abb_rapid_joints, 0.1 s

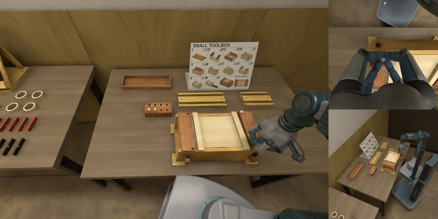R joints 76 -92 -7 125 -2 61 -50, 363 -76 992, 0 2 -100, 37 93 2, 12, tips 0 -15 156, 16 0 157, 0 16 156, -16 0 157. Torso joints 582. Base. Head 22 54. Camera 8 190 1545, 54 22 -81, 37 -93 0
MoveAbsJ [75.8,-92.1,-6.7,125.4,-2.1,60.8,-50.1], vmax, fine, tool0;
g_MoveTo 12.4;
Set_thumb [0.0,-15.3,156.5];
Set_index [15.8,0.0,156.5];
Set_middle [0.0,16.2,156.5];
Set_ring [-15.6,0.0,156.6];
Set_torso [582.4];
Set_base [0.0,0.0,0.0];
Set_head [22.0,54.0];

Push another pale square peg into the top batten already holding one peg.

MoveAbsJ [75.8,-92.2,-6.2,126.1,-2.0,59.6,-50.1], vmax, fine, tool0;
g_MoveTo 0.0;
Set_thumb [0.0,-7.8,152.7];
Set_index [3.5,0.0,150.3];
Set_middle [0.0,3.9,150.2];
Set_ring [-3.0,0.0,150.4];
